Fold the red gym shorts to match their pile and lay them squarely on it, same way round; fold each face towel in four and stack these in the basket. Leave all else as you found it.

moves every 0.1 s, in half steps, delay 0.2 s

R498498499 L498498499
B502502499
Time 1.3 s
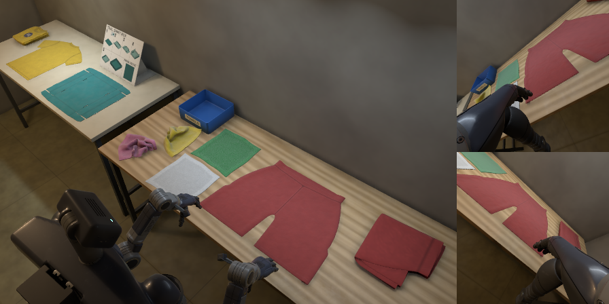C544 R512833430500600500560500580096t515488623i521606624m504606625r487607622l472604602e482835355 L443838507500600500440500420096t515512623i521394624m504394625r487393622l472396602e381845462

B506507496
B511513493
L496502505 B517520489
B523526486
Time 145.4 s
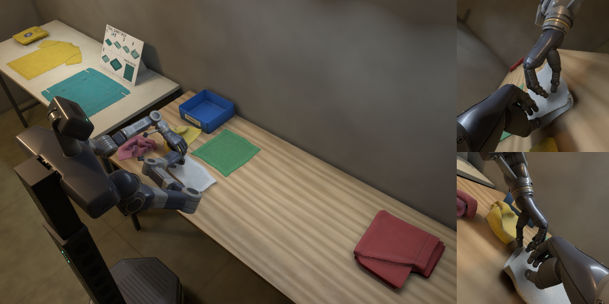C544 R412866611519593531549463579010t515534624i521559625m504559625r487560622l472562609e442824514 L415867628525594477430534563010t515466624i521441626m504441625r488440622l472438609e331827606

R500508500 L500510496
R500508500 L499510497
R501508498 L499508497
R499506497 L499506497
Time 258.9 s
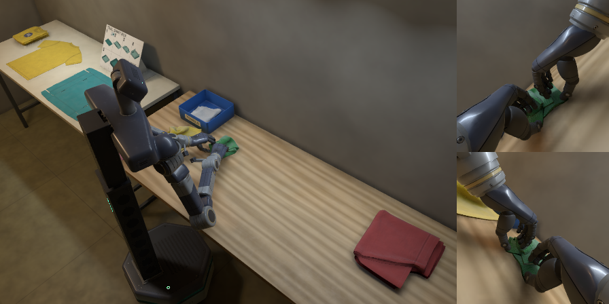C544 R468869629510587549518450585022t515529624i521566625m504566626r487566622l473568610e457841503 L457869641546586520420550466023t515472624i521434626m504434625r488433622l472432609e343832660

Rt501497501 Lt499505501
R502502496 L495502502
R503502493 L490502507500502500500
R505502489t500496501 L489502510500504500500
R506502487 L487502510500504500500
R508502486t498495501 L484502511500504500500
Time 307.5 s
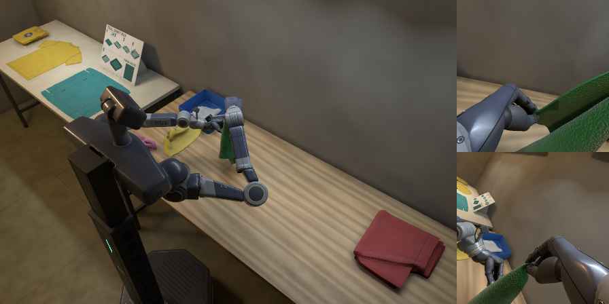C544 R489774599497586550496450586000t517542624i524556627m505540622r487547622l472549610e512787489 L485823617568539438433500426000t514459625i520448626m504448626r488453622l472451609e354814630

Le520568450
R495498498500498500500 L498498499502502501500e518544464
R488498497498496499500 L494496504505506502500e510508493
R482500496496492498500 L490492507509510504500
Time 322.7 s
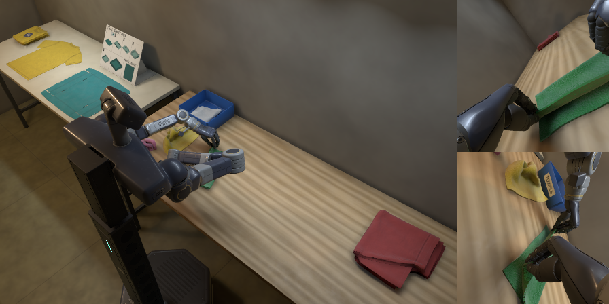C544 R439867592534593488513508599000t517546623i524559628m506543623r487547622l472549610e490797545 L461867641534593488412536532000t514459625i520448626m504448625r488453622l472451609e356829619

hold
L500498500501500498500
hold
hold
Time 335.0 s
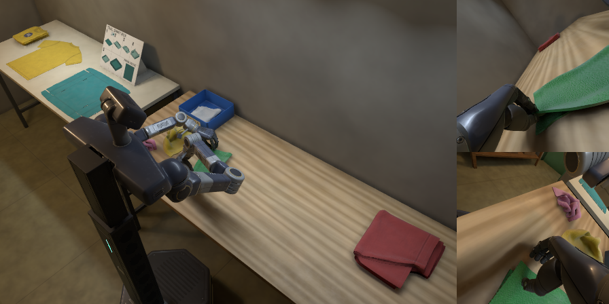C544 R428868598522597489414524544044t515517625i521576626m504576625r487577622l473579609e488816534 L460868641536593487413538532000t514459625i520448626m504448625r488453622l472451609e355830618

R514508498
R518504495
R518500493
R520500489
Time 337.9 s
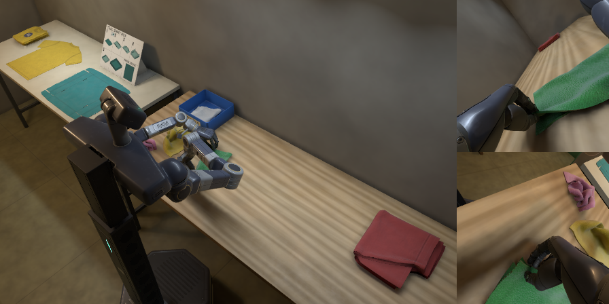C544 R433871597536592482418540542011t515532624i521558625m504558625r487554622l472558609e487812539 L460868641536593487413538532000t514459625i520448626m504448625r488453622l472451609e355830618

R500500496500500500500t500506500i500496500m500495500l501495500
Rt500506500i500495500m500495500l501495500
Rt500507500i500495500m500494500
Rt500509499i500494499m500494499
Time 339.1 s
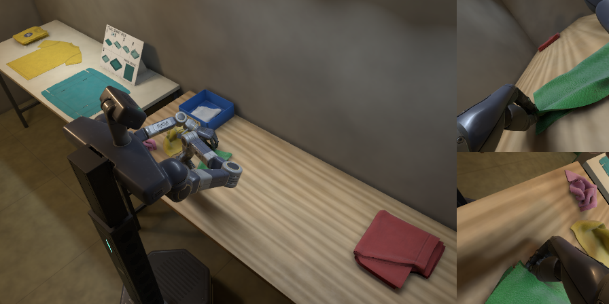C544 R433871597536591482419541542000t513548623i521551626m503547625r487547622l473549609e486812539 L460868641536593487413538532000t514459625i520448626m504448625r488453622l472451609e355830618

R506488496503500503500
R510484493504500506500m503492496
R510480493504500506500
R510478493503500508500
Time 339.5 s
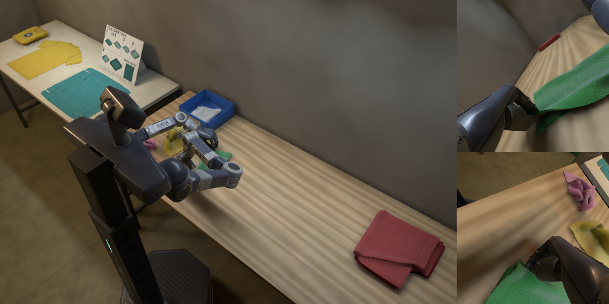C544 R434869596535592483418539542000t512549623i521551626m502547625r487547622l473549609e488813537 L460868641536593487413538532000t514459625i520448626m504448625r488453622l472451609e355830618

R510480493503500508500
R510484493504500506500
R507486494503500503500
R503492497501500503500
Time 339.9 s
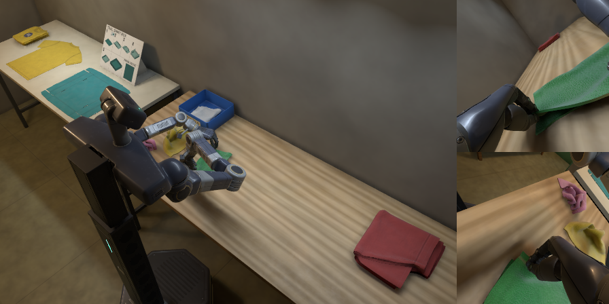C544 R436865596529594485416533543000t515548623i521552626m506548626r487547622l473549609e491813533 L460868641536593487413538532000t514459625i520448626m504448625r488453622l472451609e355830618

hold
hold
hold
hold
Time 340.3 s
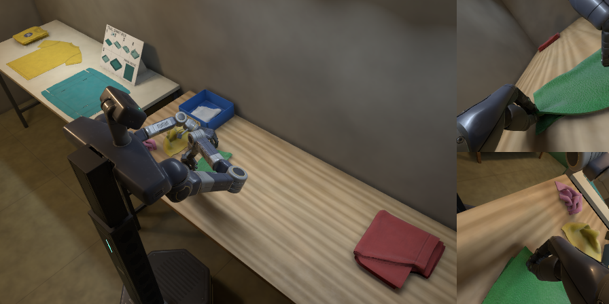C544 R437864595528595486415531543000t515548623i521552626m506548626r487547622l473549609e491813532 L460868641536593487413538532000t514459625i520448626m504448625r488453622l472451609e355830618

Rt501504498i499494497m498500498r500504500l500504500
hold
Rt501506497i499492497m498499499
Rt502514493i499487495m500496498
Rt502508496i500491497m500498499
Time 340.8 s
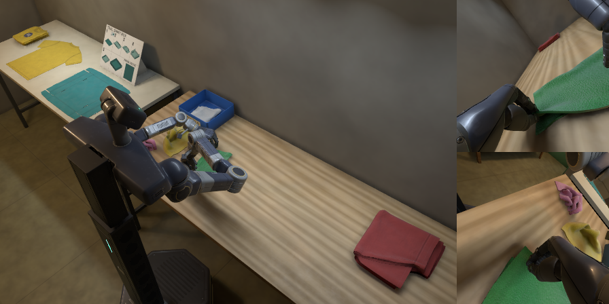C544 R437864595528595486415531543000t514548623i521553626m504550625r487550622l473553609e491813532 L460868641536593487413538532000t514459625i520448626m504448625r488453622l472451609e355830618

R499498497t501498499i500497499m500501500
Rt500497500m499501501
Ri499498500
R502496496502502501500t500497500i501500500m499503501r500502500l499502500 L499496497
R508490493500506504500t500489501i501508501m499510502r500508500l499509501 L500490496500498500500
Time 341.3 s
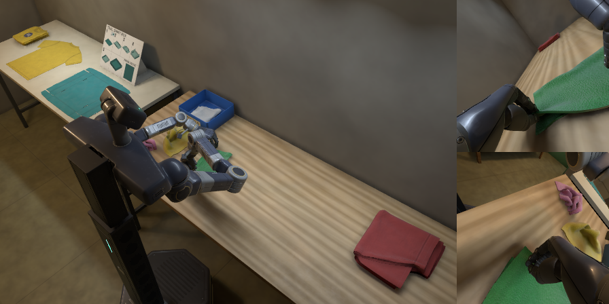C544 R437864595528595486415531543000t514546622i522552626m503549625r487551622l473553609e491813532 L460868641536593487413538532000t514459625i520448626m504448625r488453622l472451609e355830618

R511486490499510506500t500479502i501516501m499518502r500517500l499513500 L501486494
R511484490501512507500t500479501i500514500m500516500r500514500l501512500 L500484491502496501500e491494505
R514482489501514507500i499513499m501512499l501508499 L500480491502494501500
R516480488501514507500t501494500i498506499r500506500l501508500 L500478491501496498500
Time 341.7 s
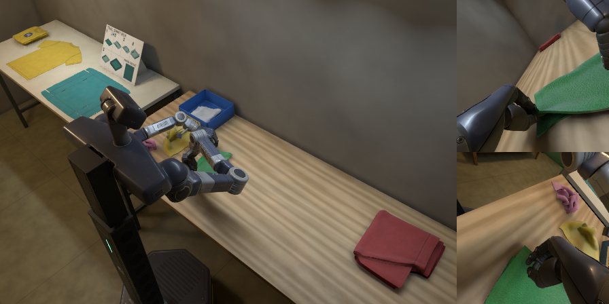C544 R438862594524596485417528548015t514532624i523562627m502562627r487562622l472563610e493814529 L460866640536593488412538531000t514459625i520448626m504448625r488453622l472451609e354830618

R517480486503514508500 L500478491501496498500
R517478486502516510500t501500501m501501500l500504500e514502469 L500478489500494500500
R519476487500518511500 L499474487500494500500
R520476485500520511500 L499472488503494499500
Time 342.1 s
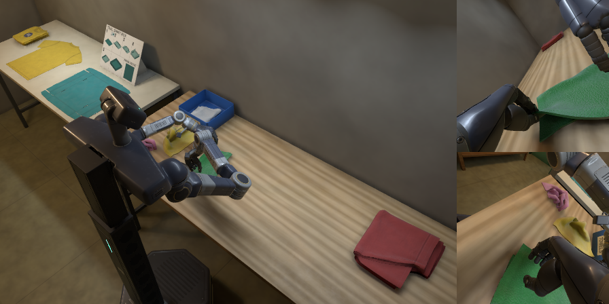C544 R442857592516597484421522558033t514522624i521571626m503570626r487570622l473572610e496815522 L460862639536593490411538527000t514459625i520448626m504448625r488453622l472451609e352829618

R521476483501520512500t501501500i500499499m500499499 L500470491503494499500
R523476482501520512500 L500468489500492500500
R525476483501522512500 L499466488500492500500
R525474483501522512500 L499466487503492499500e490490509
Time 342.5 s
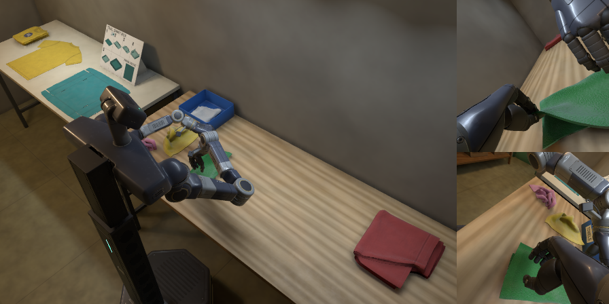C544 R446852589504598483429515569032t515523624i521570625m504570625r487571622l473573609e498817514 L460855637537593493410537523000t514459625i520448626m504448625r488453622l472451609e349829618

R524474480501522512500 L499464487503492499500
R526476481502524514500 L499460487503492499500
R527476479502526514500 L499458487502492501500
R527476479502526514500e498508455 L500458485500492500500
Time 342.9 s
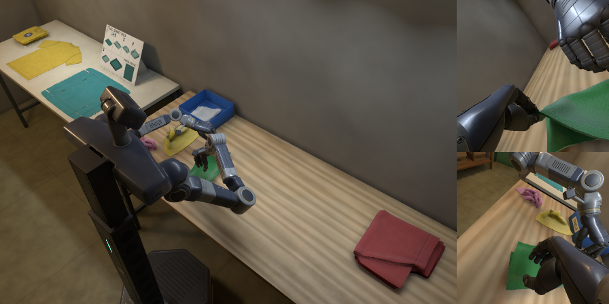C544 R451847585492599485442508581031t515523624i521570625m504570625r487571622l473573609e498820504 L460848635538593497409538518000t514459625i520448626m504448625r488453622l472451609e347827619

R529476480502524514500 L500456485501492498500
R529478480502524514500 L499454487503490499500
R529478480503526517500 L499452487503486499500
R531478479505528518500 L500450485503484499500
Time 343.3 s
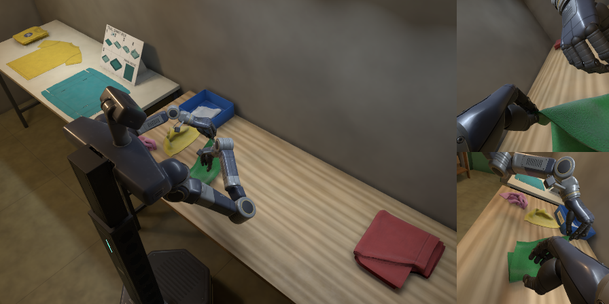C544 R458841581478597490458500591031t515523624i521570625m504570625r487571622l473573609e497823493 L461838632538593500408538512000t514459625i520448626m504448625r488453622l472451609e346825621

R531478479506528516500 L498450484504484500500e504482515
R532480482506526516500 L498450484504482500500e508480517
R533480484506526516500 L501448483504482500500e514482517
R534480487506528516500 L500448485505482498500e521482516
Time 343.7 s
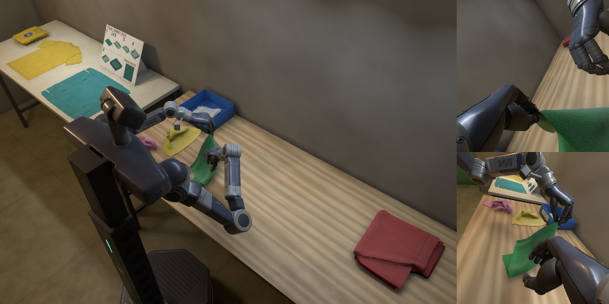C544 R464836577465594500479492597031t515523624i521570625m504570625r487571622l473573609e492828483 L461827629538592507407538502000t514459625i520448626m504448625r488453622l472451609e347821624

R534482487506528516500 L500448485505482498500e522480519
R534482487506526516500 L500446485503482499500
R535482490506526516500 L498446484503484499500
R535484490506526516500 L498446484504484500500t505467484
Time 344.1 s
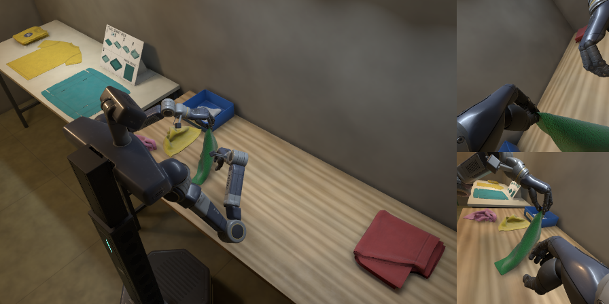C544 R472832575454588513501486599031t515523624i521570625m504570625r487571622l473573609e485832477 L461816627537592516408539490000t514459625i520448626m504448625r488453622l472451609e352817628

R535486491506524516500 L500446485504484500500
R534486493507524514500 L500448485503484499500
R534486493507524514500e482508487 L499450487503484499500
R532488492505522513500 L499450487504486500500
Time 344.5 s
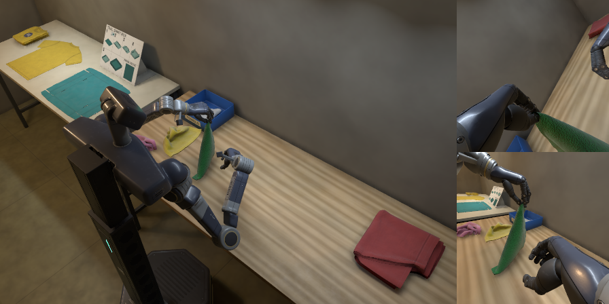C544 R480828574448581527522483596031t515523624i521570625m504570625r487571622l473573609e480835474 L461804624535591523410539480000t514458625i520448626m504448625r488453622l472451609e360810633

R529490493505522513500 L499450487504486500500e538450517
R530488496505522513500 L499452487503486499500e537450514
R528488497506520511500 L499454488503488499500
R526492496504518511500 L499456488502488501500
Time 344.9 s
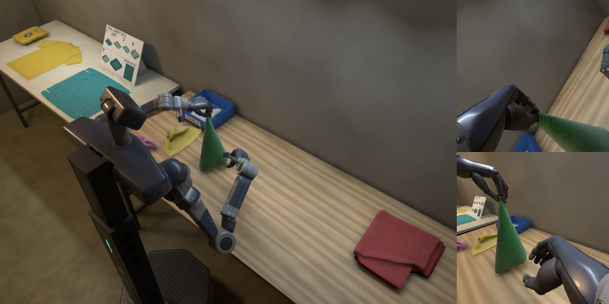C544 R487826573445573540541482589031t515523624i521570625m504570625r487571622l473573609e476837472 L461793621532590529413541471000t514458625i520448626m504448625r488453622l472451609e369799636

R526492496504518511500 L499458488502488501500
R525492498504516511500 L498460490504488500500
R521494496505514509500 L500462491504490500500
R519494497503514508500 L500464491503492499500
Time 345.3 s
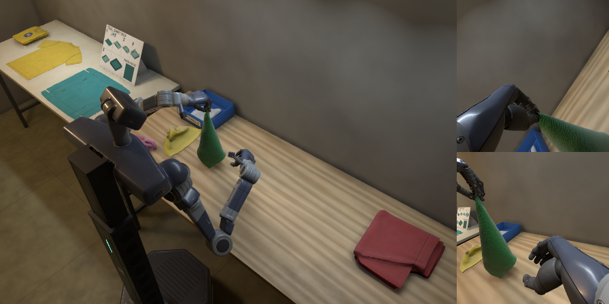C544 R494823573445567550555483582031t515523624i521570625m504570625r487571622l473573609e474839472 L461784619530590533416541464000t514458625i520448626m504448625r488453622l472451609e377790637

R516494498503514508500 L497468492501492498500
R516496498503512508500 L496472494502492501500
R512496499502508505500 L498480495502494501500e512472499
L500490496
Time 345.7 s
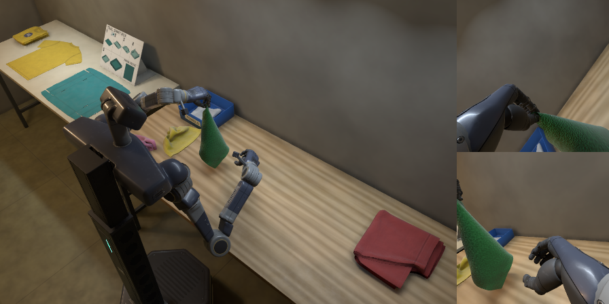C544 R498822573447562557564485575031t515523624i521570625m504570625r487571622l473573609e471840472 L461776618528589537419542459000t514458625i520448626m504448625r488453622l472451609e382783637

hold
hold
hold
hold
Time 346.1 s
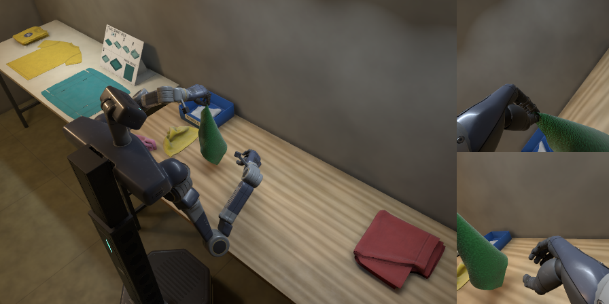C544 R500822573447561559566486574031t515523624i521570625m504570625r487571622l473573609e471840472 L462774617527589538420542458000t514458625i520448626m504448625r488453622l472451609e383781637

hold
R496498498 L496498500
R496496500
hold
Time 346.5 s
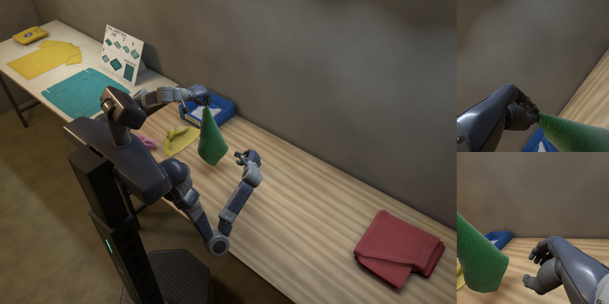C544 R500822573447561559566486574031t515523624i521570625m504570625r487571622l473573609e471840472 L462774617527589538420542458000t514458625i520448626m504448625r488453622l472451609e382781637

hold
hold
hold
hold
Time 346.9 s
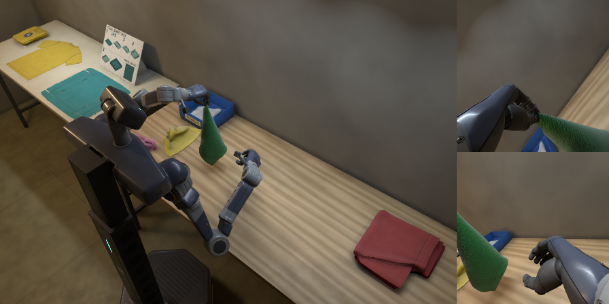C544 R499822573447561559566486574031t515523624i521570625m504570625r487571622l473573609e471840472 L461774617527589538420542458000t514458625i520448626m504448625r488453622l472451609e382781637

hold
hold
hold
hold
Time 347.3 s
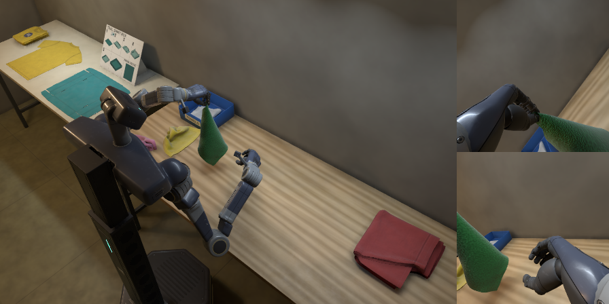C544 R499822573447561559566486574031t515523624i521570625m504570625r487571622l473573609e471840472 L461774617527589538420542458000t514458625i520448626m504448625r488453622l472451609e382781637

hold
hold
hold
hold
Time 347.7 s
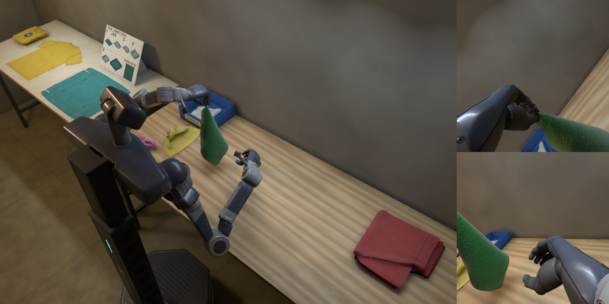C544 R499822573447561559566486574031t515523624i521570625m504570625r487571622l473573609e471840472 L461774617527589538420542458000t514458625i520448626m504448625r488453622l472451609e382781637

hold
hold
hold
hold
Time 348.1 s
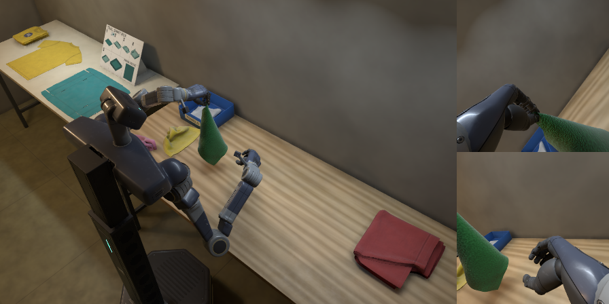C544 R499822573447561559566486574031t515523624i521570625m504570625r487571622l473573609e471840472 L461774617527589538420542458000t514458625i520448626m504448625r488453622l472451609e382781637

hold
hold
hold
hold
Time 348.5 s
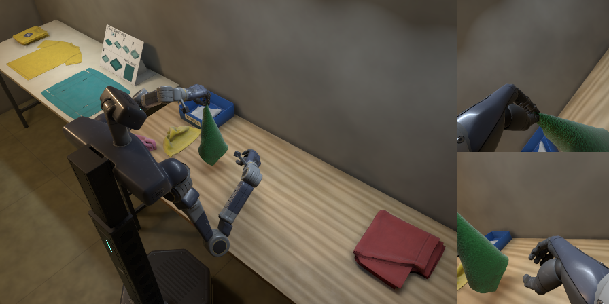C544 R499822573447561559566486574031t515523624i521570625m504570625r487571622l473573609e471840472 L461774617527589538420542458000t514458625i520448626m504448625r488453622l472451609e382781637

hold
hold
hold
hold
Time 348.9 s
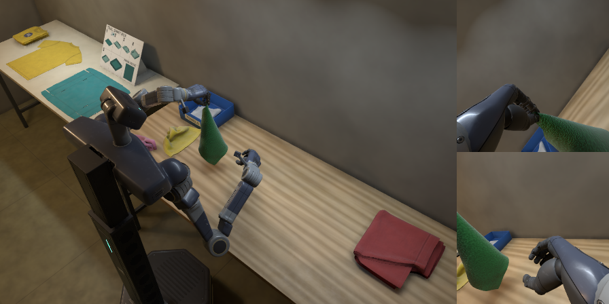C544 R499822573447561559566486574031t515523624i521570625m504570625r487571622l473573609e471840472 L461774617527589538420542458000t514458625i520448626m504448625r488453622l472451609e382781637

hold
hold
hold
hold
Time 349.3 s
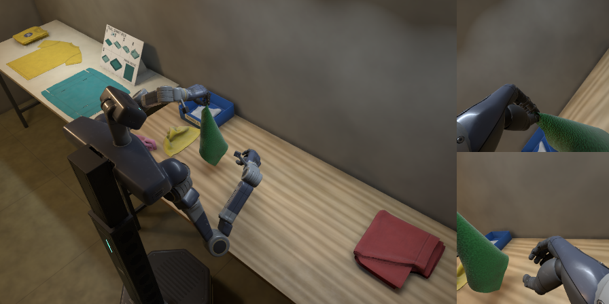C544 R499822573447561559566486574031t515523624i521570625m504570625r487571622l473573609e471840472 L461774617527589538420542458000t514458625i520448626m504448625r488453622l472451609e382781637

hold
hold
hold
hold
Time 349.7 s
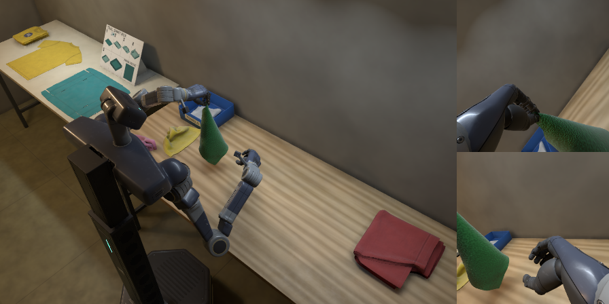C544 R499822573447561559566486574031t515523624i521570625m504570625r487571622l473573609e471840472 L461774617527589538420542458000t514458625i520448626m504448625r488453622l472451609e382781637

hold
hold
L496498498503500503500
L496498498507500508500
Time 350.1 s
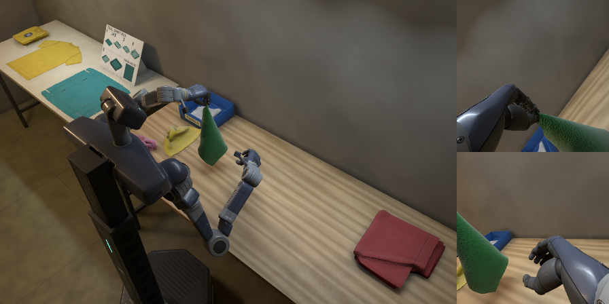C544 R499822573447561559566486574031t515523624i521570625m504570625r487571622l473573609e471840472 L461774617527589538420542458000t514458625i520448626m504448625r488453622l472451609e382781637

L498498499512502512500
L499500502513502515500
L497500501514500517500
R498500499 L497498501516502518500
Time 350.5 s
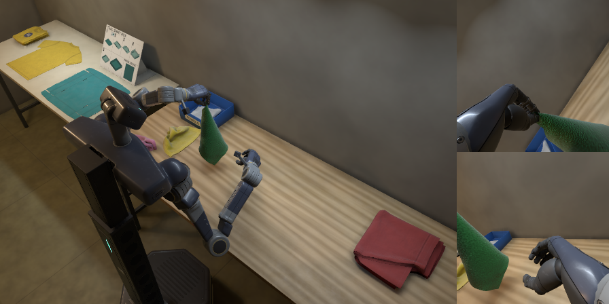C544 R499822573447561559566486574031t515523624i521570625m504570625r487571622l473573609e471840472 L461774618521588544417539461000t514458625i520448626m504448625r488453622l472451609e384777636

L497498501518502519500
L497498501520502520500e506466496
L499498502521502522500e502452495
L499498502521502522500e499444493
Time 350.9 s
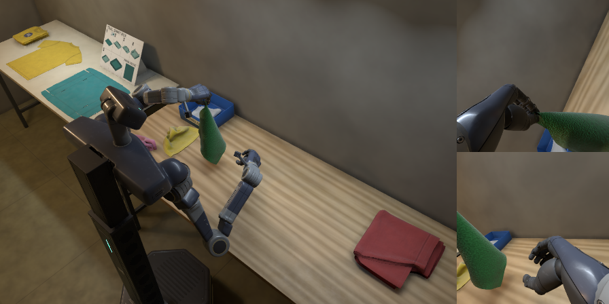C544 R499822573447561559566486574031t515523624i521570625m504570625r487571622l473573609e471840472 L461774619509583554411531467000t514458625i520448626m504448625r488453622l472451609e386770635

L497498501521502522500
L497500501521502522500
L497502503521502522500
L498500504521502522500
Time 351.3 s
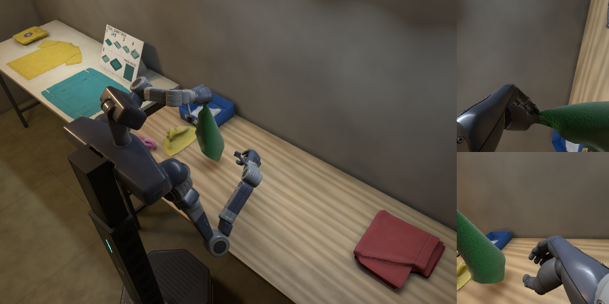C544 R499822573447561559566486574031t515523624i521570625m504570625r487571622l473573609e471840472 L460774620496574567406520472000t514458625i520448626m504448625r488453622l472451609e388760633

L497500501519502522500e510472487
L497500501519502522500
L497500501517502521500
L497500503516502518500
